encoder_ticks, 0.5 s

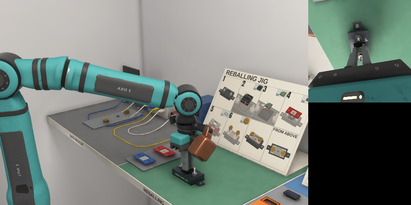R joints 57 -9 114 0 74 50, 333 -416 44, 0 0 -100, 96 -29 0, 14. Camera -670 -911 632, 81 50 -31, 51 -86 -4
2695,1949,3349,2049,2892,2615,14

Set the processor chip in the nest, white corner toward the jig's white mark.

2696,1950,3353,2049,2887,2616,10
